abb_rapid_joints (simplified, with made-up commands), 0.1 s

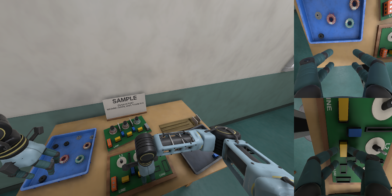R joints 60 29 -83 124 63 -98 85, 310 -42 40, 0 0 -100, 99 12 0, 20, tips 19 -18 131, 19 18 131, -19 18 131, -19 -18 131. L joints 133 88 -125 132 -84 95 -47, 346 324 175, 0 0 -100, 0 -100 0, 44, tips 19 30 131, 19 -30 131, -19 -30 131, -19 31 131. Torso joints 651. Base. Camera 139 -15 587, 80 -15 -58, -19 -98 0
T_ROB_R: MoveAbsJ [59.5,29.4,-83.0,124.1,63.3,-97.6,84.5], v10, fine, tool0;
T_ROB_R: g_MoveTo 20.3;
T_ROB_R: Set_thumb [18.7,-18.4,131.1];
T_ROB_R: Set_index [18.6,18.1,130.9];
T_ROB_R: Set_middle [-18.6,17.9,131.2];
T_ROB_R: Set_ring [-18.6,-18.2,131.0];
T_ROB_L: MoveAbsJ [132.6,88.2,-125.1,131.5,-84.2,94.8,-46.8], v10, fine, tool0;
T_ROB_L: g_MoveTo 44.4;
T_ROB_L: Set_thumb [18.6,30.1,130.7];
T_ROB_L: Set_index [18.6,-30.5,130.8];
T_ROB_L: Set_middle [-18.6,-30.5,130.8];
T_ROB_L: Set_ring [-18.6,30.6,130.9];
Set_torso [650.8];
Set_base [0.0,0.0,0.0];

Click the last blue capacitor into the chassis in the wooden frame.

T_ROB_R: MoveAbsJ [60.9,29.2,-81.8,125.1,65.4,-98.9,85.4], v60, fine, tool0;
T_ROB_R: g_MoveTo 20.6;
T_ROB_R: Set_thumb [18.7,-18.1,130.8];
T_ROB_R: Set_index [18.6,18.2,131.0];
T_ROB_R: Set_middle [-18.6,18.3,131.4];
T_ROB_R: Set_ring [-18.6,-18.7,130.9];
T_ROB_L: g_MoveTo 44.5;
T_ROB_L: Set_thumb [18.6,30.3,130.7];
T_ROB_L: Set_index [18.6,-29.8,131.0];
T_ROB_L: Set_middle [-18.6,-29.8,131.0];
T_ROB_L: Set_ring [-18.6,30.4,130.8];
Set_base [0.0,0.1,0.0];
